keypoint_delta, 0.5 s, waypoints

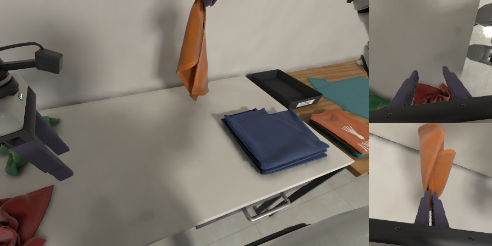R 69 42 521, -42 64 64, -84 0 -54, 6. L -258 275 166, 0 100 0, 57 0 -82, 61. Base. Head -17 45. Camera 1287, 0 70 71, 100 0 0

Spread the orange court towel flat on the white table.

R440459449467482497465482484 L500500500501500499500501499 B500500500 E500500
